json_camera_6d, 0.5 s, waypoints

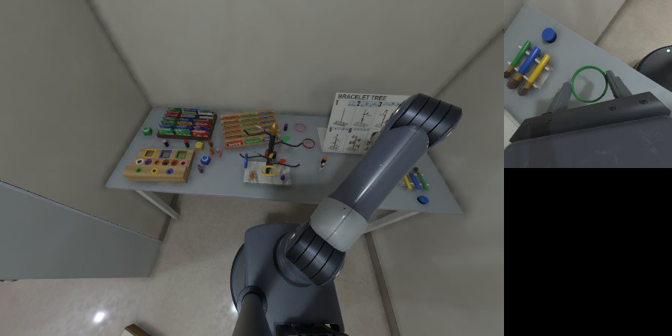R 607 64 756, 43 78 45, -70 61 -38, 68. Base. Camera 742, 0 -54 -84
{"arm": {"position": [0.607, 0.064, 0.756], "rotation": [0.573, 0.148, -0.806, -0.697, 0.605, -0.385], "gripper": 0.068}, "base": [0.000, 0.000, 0.000]}

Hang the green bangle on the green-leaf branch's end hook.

{"arm": {"position": [0.475, 0.008, 0.718], "rotation": [0.857, 0.365, -0.364, -0.506, 0.729, -0.461], "gripper": 0.062}, "base": [0.000, 0.000, 0.000]}
